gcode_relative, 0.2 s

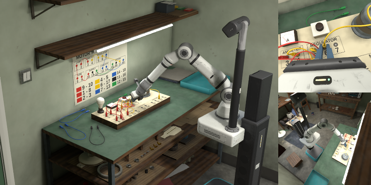R 690 273 75, 64 -6 -77, -9 -100 0, 12. Base. Camera -1267 2177 1337, 65 -65 -40, -71 -71 1

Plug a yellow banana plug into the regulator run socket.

G91 G1 X0.0 Y0.0 Z0.0 A0.0 B0.0 C0.0 S0.0
